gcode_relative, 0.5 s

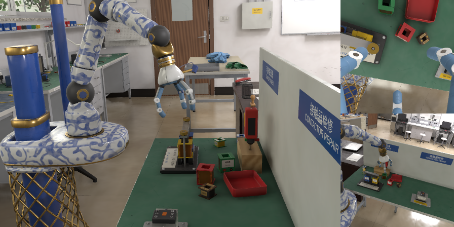R 476 -197 248, 25 -13 -96, -20 -98 8, 103, tips 0 -60 146, 52 30 147, -52 30 147. Base. Camera 575 -1365 545, -11 96 -26, 99 10 -4

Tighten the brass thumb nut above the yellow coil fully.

G91 G1 X-0.5 Y-4.0 Z4.0 A-1.1 B-0.1 C3.8 S104.1
